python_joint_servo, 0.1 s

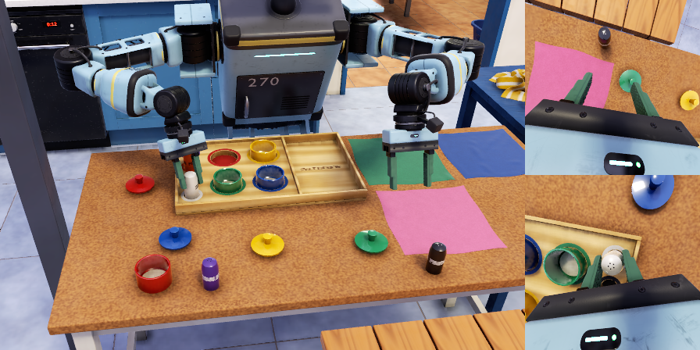R joints 115 75 -93 134 -110 68 -140, 439 -287 69, 35 14 -93, 38 -92 0, 35. L joints 124 37 -88 91 73 -80 55, 648 202 163, 43 0 -90, 0 -100 0, 69. Torso joints 368. Base. Camera 1542 -266 838, -82 12 -57, 15 99 0
right.servo_j([2.014, 1.308, -1.620, 2.344, -1.918, 1.194, -2.436])
right.gripper.move(0.035)
left.servo_j([2.172, 0.651, -1.529, 1.580, 1.279, -1.396, 0.953])
left.gripper.move(0.069)
torso.move(0.368)
base.move(0.000, 0.000, 0.000)

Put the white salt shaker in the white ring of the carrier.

right.servo_j([2.004, 1.306, -1.624, 2.342, -1.930, 1.187, -2.433])
right.gripper.move(0.029)
